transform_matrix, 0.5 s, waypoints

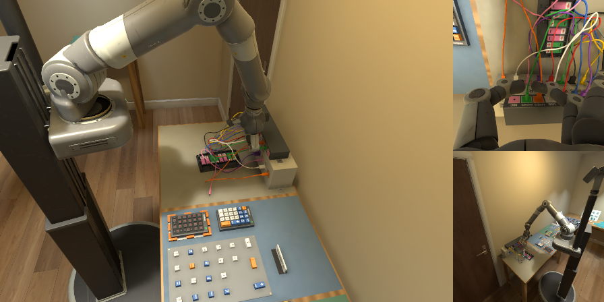R 612 -5 982, 8 6 -99, 19 98 8, 10, tips 0 -18 158, 30 125 157, 0 15 160, -30 121 160. Base. Camera 149 -727 1716, 33 66 -68, 92 -39 7
matrix: -0.979 0.187 0.079 0.612 0.192 0.979 0.062 -0.005 -0.066 0.076 -0.995 0.982; gripper: 0.010; thumb: 0.000 -0.018 0.158; index: 0.030 0.125 0.157; middle: 0.000 0.015 0.160; ring: -0.030 0.121 0.160
base: 0.000 0.000 0.000

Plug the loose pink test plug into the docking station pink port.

matrix: -0.625 0.777 0.080 0.537 0.780 0.626 0.013 -0.016 -0.040 0.070 -0.997 0.965; gripper: 0.009; thumb: 0.000 -0.017 0.158; ring: -0.030 0.125 0.156
